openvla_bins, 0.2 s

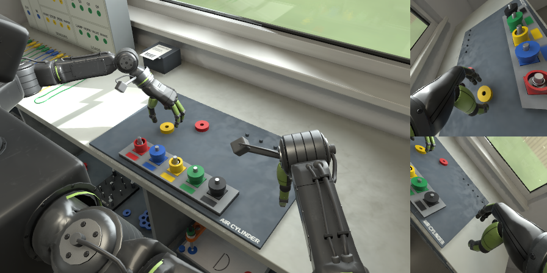R 170 108 715, 2 77 64, 30 -62 73, 58, tips 15 10 124, 24 83 125, 6 83 125, -10 40 66, -21 40 59. L -126 -50 1085, 1 76 65, -98 -13 17, 58, tips 15 -10 124, 24 -84 125, 6 -83 125, -10 -40 66, -21 -39 60. Base. Camera 709, -2 -76 -65

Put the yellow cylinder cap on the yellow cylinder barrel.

128 128 128 128 128 128 155 128 128 128 128 128 128 128 128 128 128 128 128 128 128 128 128 133 133 128 128 128 155 128 128 128 128 128 128 128 128 128 128 128 128 128 128 128 128 128 128
